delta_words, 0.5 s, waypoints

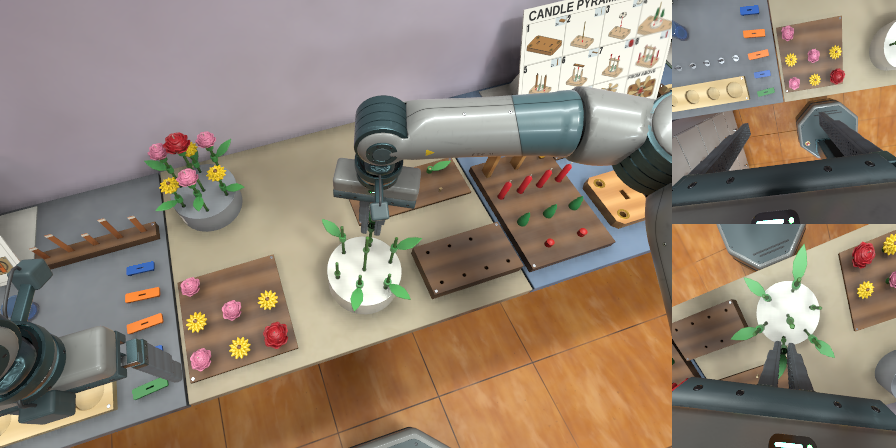R 51 650 353, 0 100 0, -98 0 19, 13. L -295 548 61, 0 100 0, 96 0 29, 128. Base. Camera 793, -2 88 48, 100 2 0

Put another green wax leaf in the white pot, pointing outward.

R down 15 close 4 L right 0 B500500500
